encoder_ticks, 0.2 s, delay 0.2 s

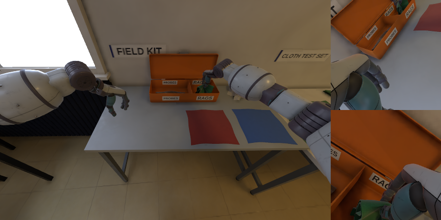R joints 91 39 -69 68 49 -51 35, 981 -306 932, 12 0 -99, 99 0 12, 0, tips 22 51 152, 31 69 155, 6 67 152. L joints 88 64 -68 117 70 -67 22, 650 250 994, -12 7 -99, -85 50 14, 49, tips 22 -23 153, 30 -92 155, 6 -93 155. Torso joints 482. Base. Head 0 45. Camera 196 0 1448, 71 0 -71, 0 -100 0
3081,2496,1257,2823,2607,1471,2441,0,22,51,152,31,69,155,6,67,152,3054,2777,1271,3379,2848,1280,2296,49,22,-23,153,30,-92,155,6,-93,155,482,0,0,2048,2049,2561

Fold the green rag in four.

3084,2478,1257,2789,2623,1473,2418,0,24,69,144,29,53,148,6,64,151,3054,2778,1271,3379,2849,1280,2296,49,22,-23,153,30,-93,155,6,-93,155,482,0,0,2048,2049,2560
